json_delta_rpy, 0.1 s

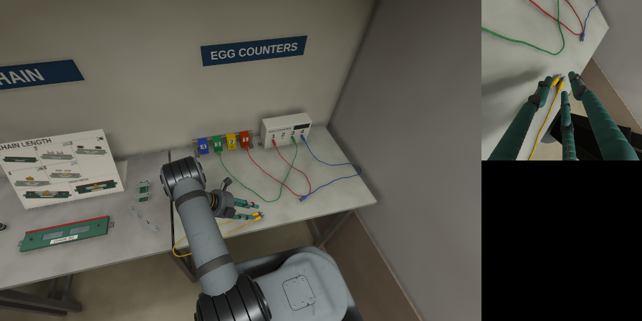R 418 13 62, 2 -74 -67, 3 -67 74, 42. Base. Camera 15 153 911, 61 -14 -78, -23 -97 0

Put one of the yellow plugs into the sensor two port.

{"arm": {"position": {"x": 0.3, "y": 0.4, "z": -0.1}, "rotation": {"roll": 0.0, "pitch": 0.2, "yaw": -0.5}}}
